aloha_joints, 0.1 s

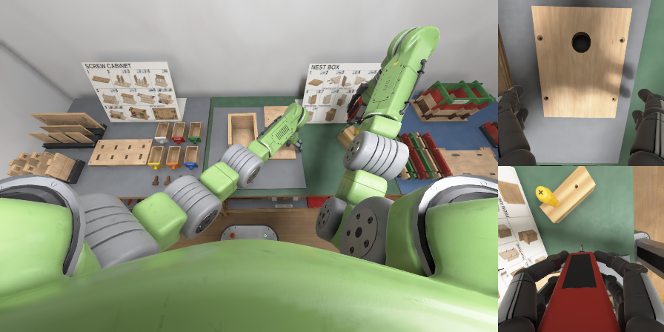R joints 25 18 79 16 120 148 -74, 547 -417 280, 1 -1 -100, -98 18 -1, 34, tips 19 -24 146, 18 26 145, -18 27 146, -18 -23 145. L joints -40 41 17 27 147 100 -80, 536 -175 54, 5 0 -100, 0 -100 0, 126, tips 18 89 137, 18 -88 137, -18 -89 137, -18 89 138. Torso joints 804. Base. Head 0 65. Camera 96 -3 788, 42 0 -91, 0 -100 0
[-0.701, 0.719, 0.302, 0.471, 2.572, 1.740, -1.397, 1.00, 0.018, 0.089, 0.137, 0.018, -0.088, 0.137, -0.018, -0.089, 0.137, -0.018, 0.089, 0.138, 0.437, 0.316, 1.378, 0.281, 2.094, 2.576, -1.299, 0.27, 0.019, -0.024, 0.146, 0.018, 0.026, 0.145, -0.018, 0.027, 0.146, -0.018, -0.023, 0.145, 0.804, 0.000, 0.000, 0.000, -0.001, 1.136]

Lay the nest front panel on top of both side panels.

[-0.700, 0.721, 0.293, 0.472, 2.577, 1.725, -1.391, 1.00, 0.018, 0.089, 0.137, 0.018, -0.088, 0.137, -0.018, -0.089, 0.137, -0.018, 0.089, 0.137, 0.436, 0.321, 1.376, 0.278, 2.093, 2.577, -1.300, 0.15, 0.019, 0.016, 0.123, 0.018, -0.027, 0.111, -0.018, -0.027, 0.111, -0.018, 0.027, 0.112, 0.804, 0.000, 0.000, 0.000, 0.000, 1.135]
